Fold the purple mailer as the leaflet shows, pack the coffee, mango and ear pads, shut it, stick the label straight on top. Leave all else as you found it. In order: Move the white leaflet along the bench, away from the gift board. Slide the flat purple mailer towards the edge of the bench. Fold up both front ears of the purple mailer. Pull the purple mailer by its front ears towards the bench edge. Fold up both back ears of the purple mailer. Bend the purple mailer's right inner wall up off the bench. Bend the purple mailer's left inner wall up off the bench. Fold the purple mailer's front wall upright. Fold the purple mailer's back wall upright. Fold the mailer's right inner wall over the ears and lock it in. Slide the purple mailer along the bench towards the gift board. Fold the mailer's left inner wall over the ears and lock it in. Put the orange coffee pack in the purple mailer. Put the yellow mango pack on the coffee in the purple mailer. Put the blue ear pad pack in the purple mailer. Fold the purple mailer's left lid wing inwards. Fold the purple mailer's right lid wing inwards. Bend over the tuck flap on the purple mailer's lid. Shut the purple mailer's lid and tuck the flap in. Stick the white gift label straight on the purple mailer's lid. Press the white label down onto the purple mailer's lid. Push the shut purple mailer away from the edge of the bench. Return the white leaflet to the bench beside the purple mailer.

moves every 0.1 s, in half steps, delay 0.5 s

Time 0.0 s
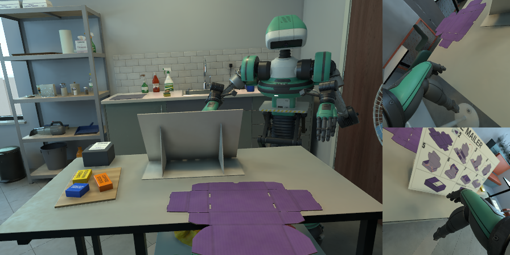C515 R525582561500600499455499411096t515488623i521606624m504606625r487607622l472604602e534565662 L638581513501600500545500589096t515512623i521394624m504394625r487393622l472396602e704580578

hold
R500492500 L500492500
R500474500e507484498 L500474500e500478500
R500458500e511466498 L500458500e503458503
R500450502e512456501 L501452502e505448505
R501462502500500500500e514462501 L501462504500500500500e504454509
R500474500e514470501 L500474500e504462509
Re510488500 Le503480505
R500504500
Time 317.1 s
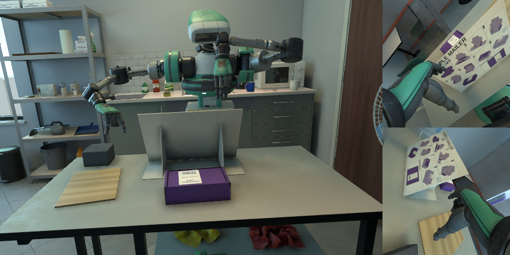C515 R414569515510597478584480450072t515488623i515605623m507544574r490541566l478539559e396512617 L530531528503597526512474596096t515512623i521395625m504394625r487393622l473399604e616491550

done
